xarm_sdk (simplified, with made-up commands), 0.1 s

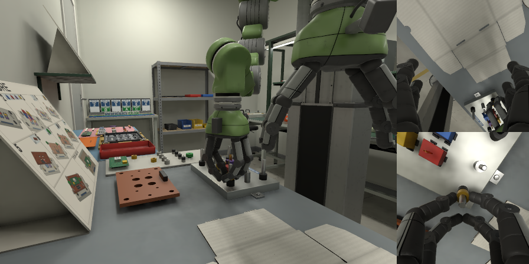R 418 171 52, 0 -1 -100, -50 86 0, 14, tips 18 -14 146, 18 15 147, -18 6 144, -18 -7 144. L 404 398 173, 0 0 -100, 83 -56 0, 126, tips 18 74 147, 18 -74 147, -18 -74 147, -18 74 147. Base. Camera 661 585 228, -38 -91 -16, -92 39 -1
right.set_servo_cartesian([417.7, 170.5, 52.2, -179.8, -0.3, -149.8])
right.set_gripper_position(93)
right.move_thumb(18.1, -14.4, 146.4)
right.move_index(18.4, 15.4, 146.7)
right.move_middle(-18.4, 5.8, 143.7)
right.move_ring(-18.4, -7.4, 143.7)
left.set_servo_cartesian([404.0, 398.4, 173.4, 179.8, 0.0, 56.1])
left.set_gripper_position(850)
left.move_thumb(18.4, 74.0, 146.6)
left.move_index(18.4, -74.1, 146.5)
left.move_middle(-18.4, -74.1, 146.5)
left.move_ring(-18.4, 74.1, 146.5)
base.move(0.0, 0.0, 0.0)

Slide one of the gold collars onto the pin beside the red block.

right.set_servo_cartesian([417.6, 170.5, 47.6, -179.8, -0.1, -149.7])
right.set_gripper_position(0)
right.move_thumb(18.1, -10.9, 145.4)
right.move_index(18.4, 8.9, 144.7)
right.move_middle(-18.4, 7.8, 144.7)
right.move_ring(-18.4, -9.5, 144.7)
left.set_servo_cartesian([403.8, 398.4, 173.5, 179.8, 0.0, 56.1])
